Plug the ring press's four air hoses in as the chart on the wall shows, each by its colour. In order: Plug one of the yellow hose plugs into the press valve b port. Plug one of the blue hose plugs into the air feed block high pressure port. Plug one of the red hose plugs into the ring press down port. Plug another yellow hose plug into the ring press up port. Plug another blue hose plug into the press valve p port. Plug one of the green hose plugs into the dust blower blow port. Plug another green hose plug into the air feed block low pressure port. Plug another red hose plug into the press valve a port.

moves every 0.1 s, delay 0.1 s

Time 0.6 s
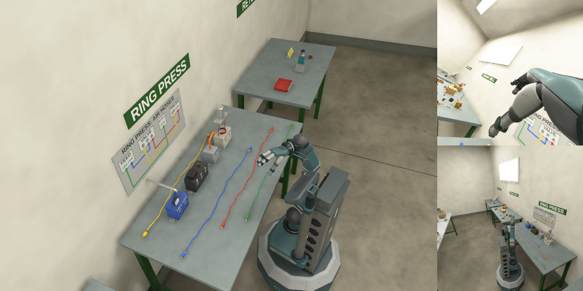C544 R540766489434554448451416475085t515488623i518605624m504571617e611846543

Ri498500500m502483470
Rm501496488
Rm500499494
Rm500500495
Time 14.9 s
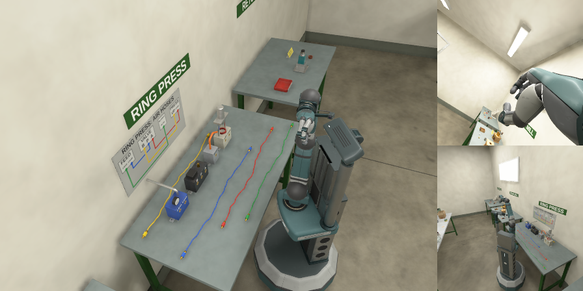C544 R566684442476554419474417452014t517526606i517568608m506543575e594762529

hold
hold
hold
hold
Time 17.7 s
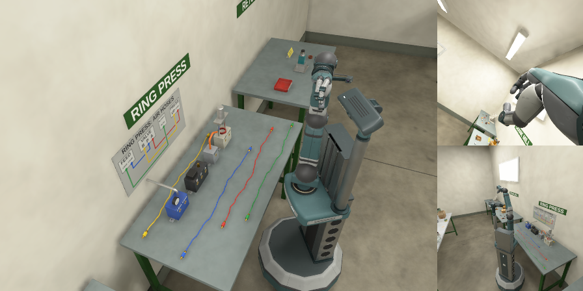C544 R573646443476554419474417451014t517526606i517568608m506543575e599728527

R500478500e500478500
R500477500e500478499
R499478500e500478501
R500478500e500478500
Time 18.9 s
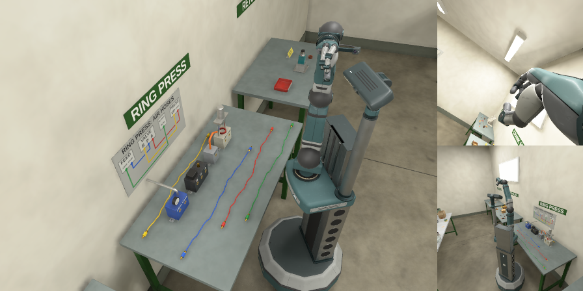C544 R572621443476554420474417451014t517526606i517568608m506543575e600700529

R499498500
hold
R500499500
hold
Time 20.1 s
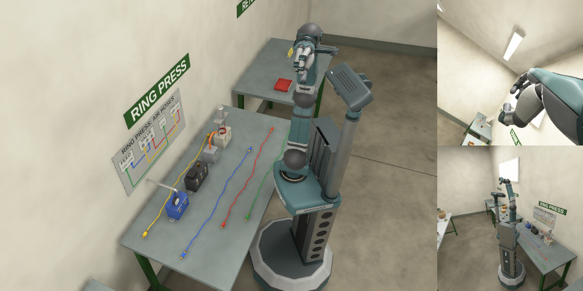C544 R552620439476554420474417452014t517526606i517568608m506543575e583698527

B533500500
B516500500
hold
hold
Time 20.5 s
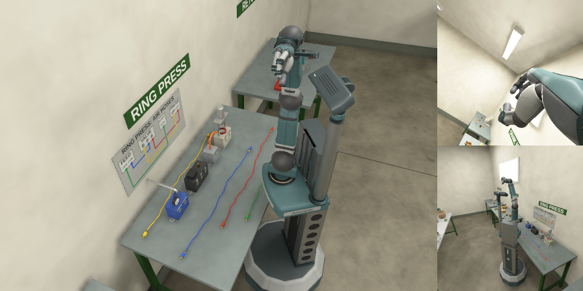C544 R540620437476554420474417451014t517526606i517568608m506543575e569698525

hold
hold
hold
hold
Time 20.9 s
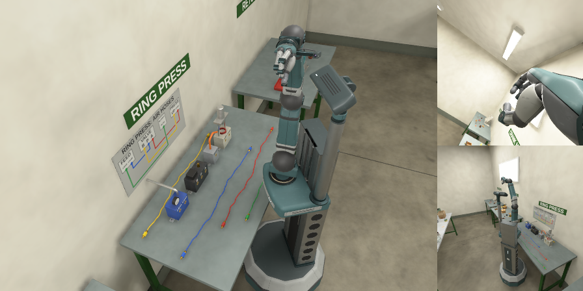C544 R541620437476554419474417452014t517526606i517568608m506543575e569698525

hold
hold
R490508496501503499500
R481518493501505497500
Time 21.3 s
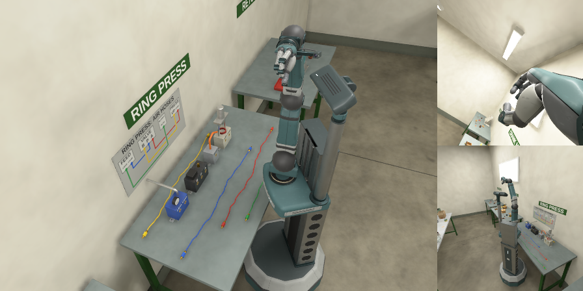C544 R541620437476554420474417452014t517526606i517568608m506543575e569698525

R470526489502508496500
R463531488502509495500
R459534486503510494500
R458535486503509494500
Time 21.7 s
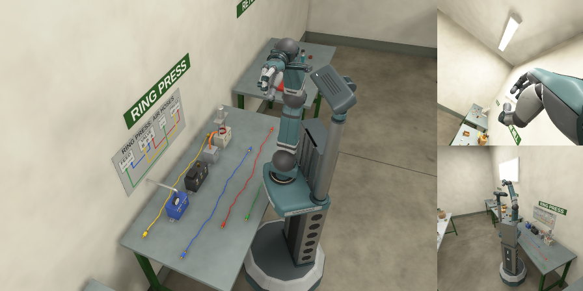C544 R529631432471558424463420453014t517526606i517568608m506543575e572699529

R458535487502509494500
R458536487502508495500
R458535487502508495500
R457534487502507494500
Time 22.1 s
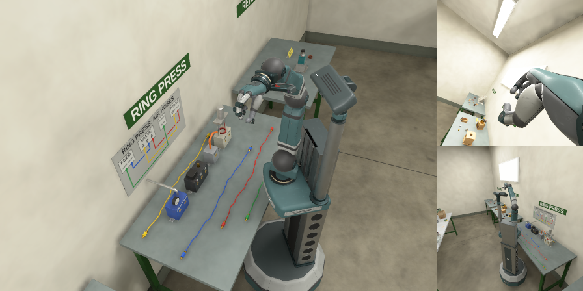C544 R512646426467563430452425455014t517526606i517568608m506543575e574699529

R457535486502507494500
R458535487502507494500
R458535487501506494500
R458535488501506494500
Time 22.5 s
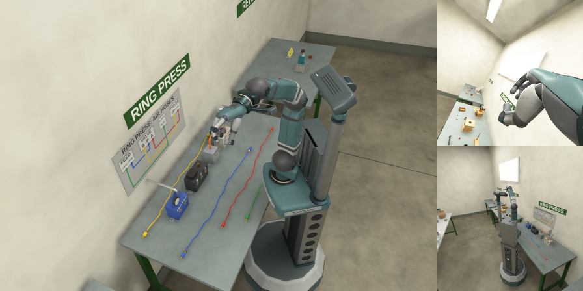C544 R495661419467568435441431458014t517526606i517568608m506543575e572699524

R458536488501506494500
R458536489501506494500
R458537491501506494500
R460538493501506494500
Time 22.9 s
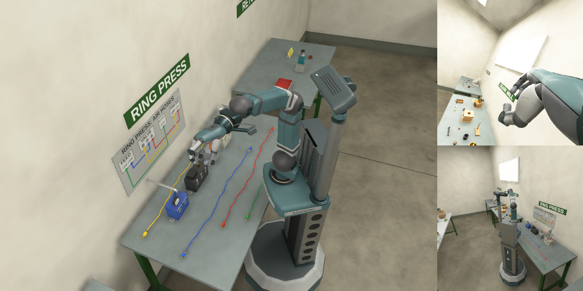C544 R479676413468572439432437462014t517526606i517568608m506543575e567698517

R461539495501506494500
R461540496500506494500
R461541497500506494500
R462542499501506494500
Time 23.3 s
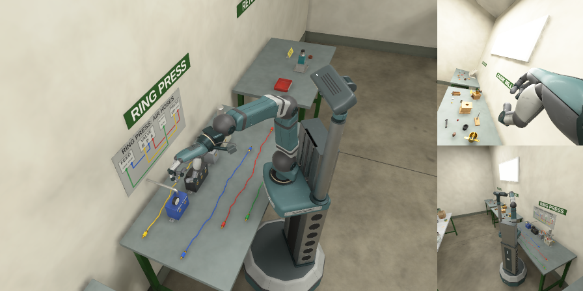C544 R463692410470576442424444467014t517526606i517568608m506543575e561698511

R464543501501506494500
R465544503500506493500
R466544505500506493500
R467545507500506494500
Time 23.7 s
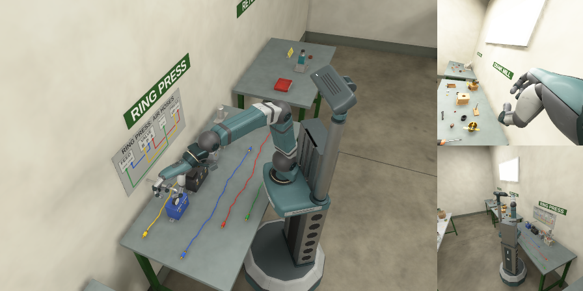C544 R448711410473579445416453473014t517526606i517568608m506543575e553700505

R468545509500506494500
R469546511500506494500
R470546513500506494500
R472546515500506494500
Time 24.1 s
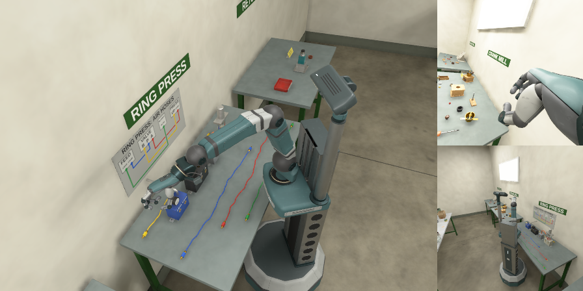C544 R435730413475582448410460481014t517526606i517568608m506543575e545702501

R474547517500507494500
R475547519500507494500
R476547520500507494500
R478547522499507494500
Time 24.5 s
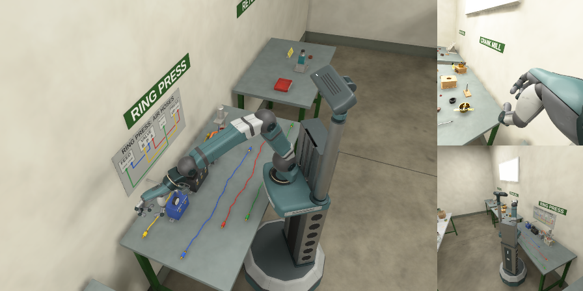C544 R425749419478584450406469489014t517526606i517568608m506543575e538705498

R479547523499507494500
R480547525500507494500
R482547526500507494500
R483546528499507495500
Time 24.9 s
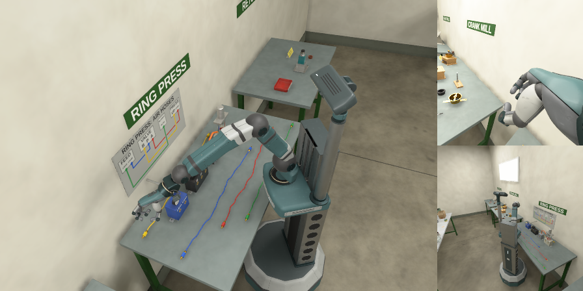C544 R416769428480585452403477499014t517526606i517568608m506543575e530708497

R485546529499507495500
R485546530499507495500
R485547530499507495500
R485546530499507495500
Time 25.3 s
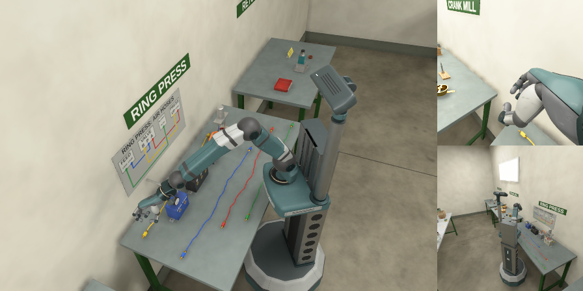C544 R410788439482586453402484509014t517526606i517568608m506543575e523713497

R486546530499508495500
R486546529499508495500
R486546530499508495500
R486546530499507495500
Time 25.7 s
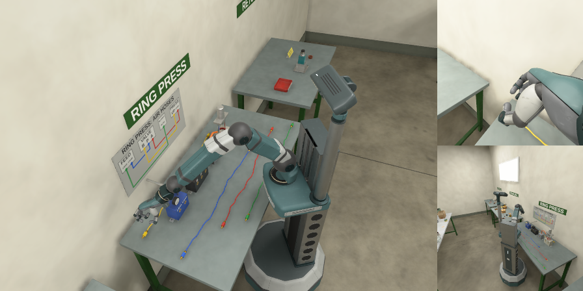C544 R404807450483587453402492520014t517526606i517568608m506543575e513719497

R486545530499507495500
R485545530499508495500
R486547530499508495500
R486546530499508495500
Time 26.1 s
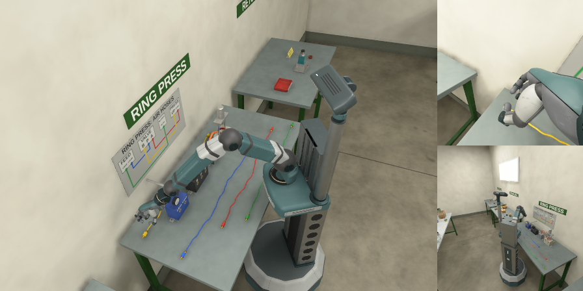C544 R397826462485587454405500530014t517526606i517568608m506543575e503728499

R486545529499507496500
R487543528499507496500
R489537524499506496500
R492527519499505497500
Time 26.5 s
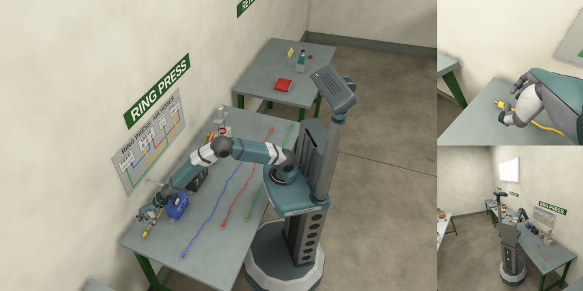C544 R392845473487588454408507540014t517526606i517568608m506543575e494741502

R496514512
R499505505
R499500501
hold
hold
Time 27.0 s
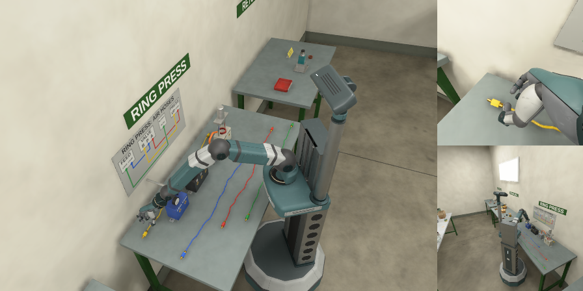C544 R390850476487588454410509543014t517526606i517568608m506543575e491746503

hold
R497508495
R494516490499499500500
R492523486
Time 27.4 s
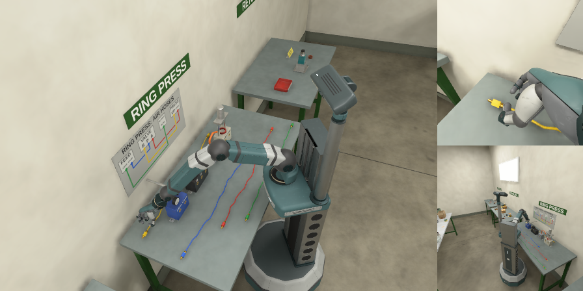C544 R389852475487587453410509542014t517526606i517568608m506543575e490747503

R492522487499499501500
R494521489
R495517492
R497515495
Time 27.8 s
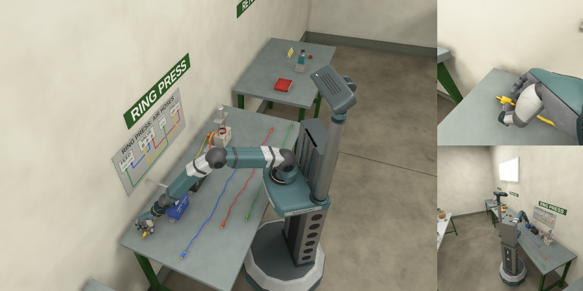C544 R386861470487587452409509541014t517526606i517568608m506543575e487757500

R499514498
R500509499500500500500
hold
hold
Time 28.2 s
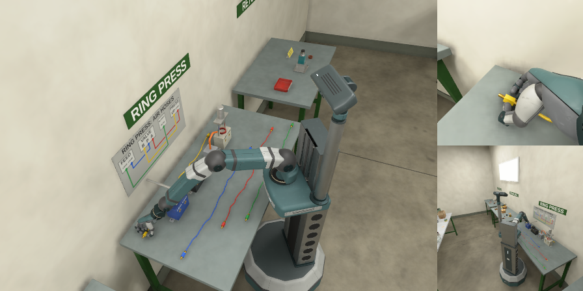C544 R386865469487587452409508541014t517526606i517567607m506543574e486761499

R501503499
R501502499t500505500i500496501
hold
Rt500499501i500496501
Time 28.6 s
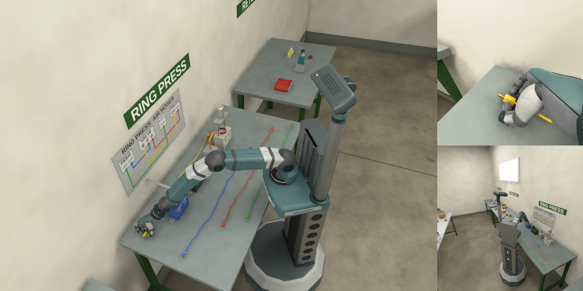C544 R385864469487587452409508541011t517528606i518565607m506543574e486761499

R501502499500500500500t500497500i500496500
Ri501495500
Rt500499500
Ri500496501
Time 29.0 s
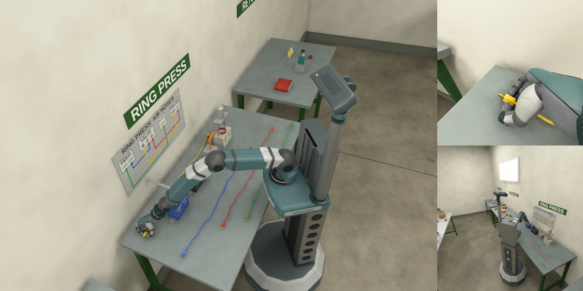C544 R386865469486587452409508541010t517526606i518559607m506543574e486761499

Ri500496501
Ri500496501
Rt501505498i501496498m500500499
Rt502517493i503488491m500500497
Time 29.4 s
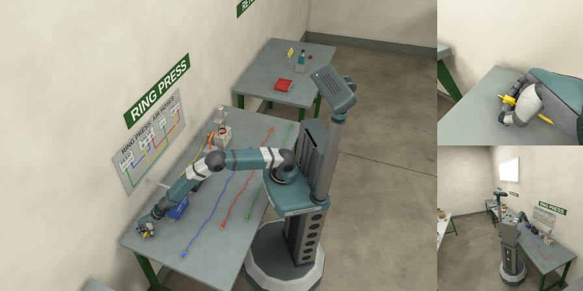C544 R386865469486587452409508541009t517526607i519555608m506543574e486761499

Rt503525487i505480484
Rt502526485i505478482m500500497
Rm500500497
Rm500500497
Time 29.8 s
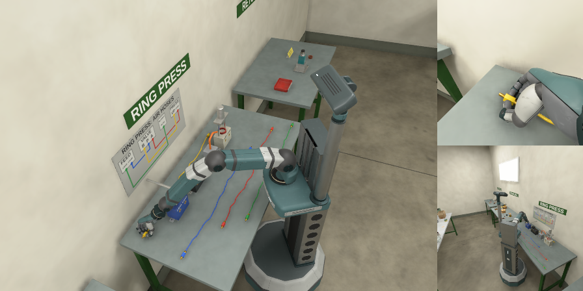C544 R386865469487587452409508541004t518531607i519556607m506544571e486761499

Rm500500497
Ri505476480m500500497
hold
Rm500500497
hold
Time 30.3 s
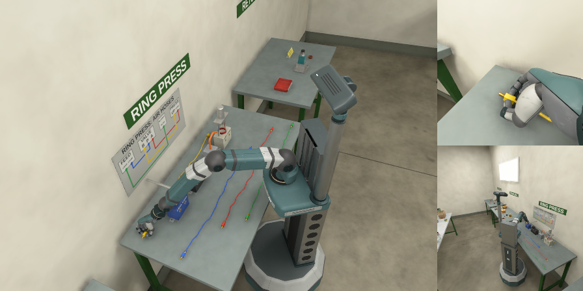C544 R386865469487587452409508541003t518533607i519557608m506544567e486761499

hold
Ri505476481m500501498
hold
R501497500
R501486500
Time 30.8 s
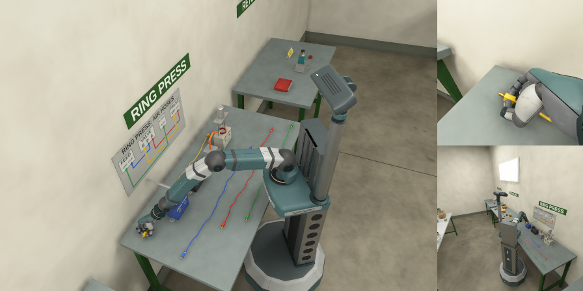C544 R386865469487587452409508541003t518533607i519557608m506545563e486761499

R500473500t502520486
R500464499499501502500t502516488i505479484m500501499
R501459499496503505500t501512491i504482487m500501498
R501453498493506508500t500508493i503485490
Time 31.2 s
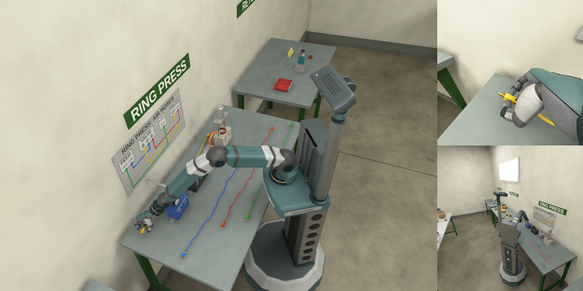C544 R386853469484586451409507541003t518533607i518557608m506546562e488754500

R502448497490507511500t500511492i504483489
R502445496488508512500
R502445496487508512500t500507495i503486492m500500501
R501445496486507511500i503487492m500499501
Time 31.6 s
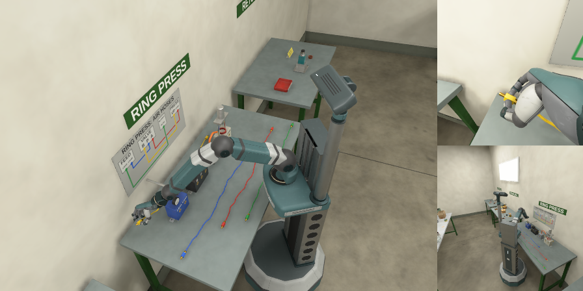C544 R386831468467574441413501550004t518533607i518557608m506546561e495740501

R501445496486507510500
R501445496486506509500t500507494
R501445496486505509500
R501445496486505508500
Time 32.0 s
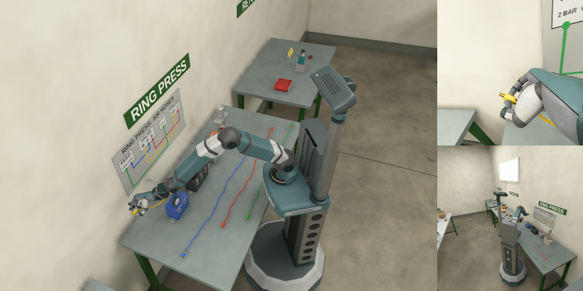C544 R386808466452555432418501558004t518532607i518557608m506545562e502729502

R500445496486505507500
R500445496486504506500
R500445495486504505500
R500445495486503504500
